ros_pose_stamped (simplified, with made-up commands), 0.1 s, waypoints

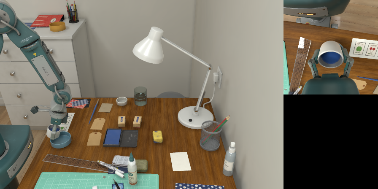R 223 163 56, -33 -6 -94, -20 98 0, 53. Base. Camera 677 -728 790, -7 85 -52, 100 6 -3
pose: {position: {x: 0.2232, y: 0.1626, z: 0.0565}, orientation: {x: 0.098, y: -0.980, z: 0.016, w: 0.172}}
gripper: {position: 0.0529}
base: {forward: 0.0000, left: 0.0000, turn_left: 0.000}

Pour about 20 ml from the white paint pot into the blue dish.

pose: {position: {x: 0.2226, y: 0.1641, z: 0.0591}, orientation: {x: 0.093, y: -0.969, z: 0.021, w: 0.228}}
gripper: {position: 0.0471}
base: {forward: 0.0004, left: -0.0002, turn_left: 0.000}
